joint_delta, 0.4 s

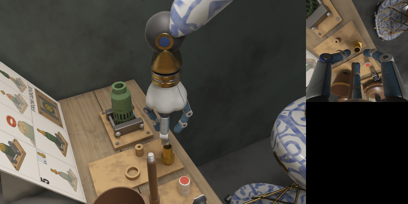R joints -9 25 -20 109 11 48 -146, 489 -55 125, 0 -1 -100, -64 77 0, 36, tips 0 -26 147, 23 13 147, -23 13 147. Torso joints 475. Base. Camera 593 383 580, -13 -77 -63, -98 20 -5

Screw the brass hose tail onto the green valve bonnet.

R518505526508490483335500i500500499m500500499 B500500500
